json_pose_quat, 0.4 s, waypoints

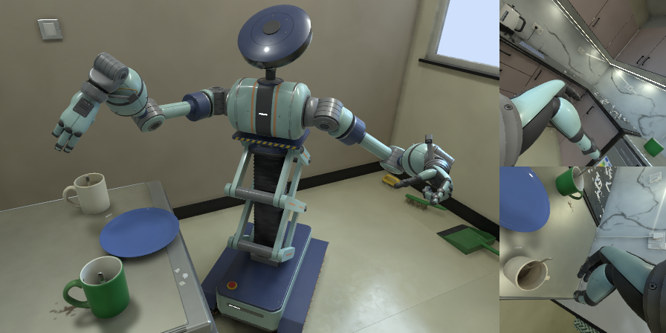R 701 -320 225, 3 -70 -71, 93 28 -24, 26, tips 15 26 124, 23 67 125, 6 67 125, -10 40 66. L 410 532 98, 70 -68 -23, -71 -68 -16, 72, tips 15 12 123, 15 -105 124, 6 -43 74, -10 -40 66. Camera 1265 417 586, -81 -33 -48, -38 93 0
{"right": {"position": [0.701, -0.320, 0.225], "rotation": [0.223, 0.518, 0.767, -0.305], "gripper": 0.026, "thumb": [0.015, 0.026, 0.124], "index": [0.023, 0.067, 0.125], "middle": [0.006, 0.067, 0.125], "ring": [-0.010, 0.040, 0.066]}, "left": {"position": [0.410, 0.532, 0.098], "rotation": [0.185, 0.699, -0.353, 0.594], "gripper": 0.072, "thumb": [0.015, 0.012, 0.123], "index": [0.015, -0.105, 0.124], "middle": [0.006, -0.043, 0.074], "ring": [-0.010, -0.040, 0.066]}}

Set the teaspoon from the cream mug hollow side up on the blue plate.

{"right": {"position": [0.698, -0.278, 0.211], "rotation": [0.114, 0.579, 0.790, -0.167], "index": [0.024, 0.066, 0.125], "middle": [0.006, 0.067, 0.124], "ring": [-0.010, 0.040, 0.065]}, "left": {"position": [0.409, 0.532, 0.098], "gripper": 0.071, "index": [0.015, -0.106, 0.124], "middle": [0.006, -0.044, 0.074]}}
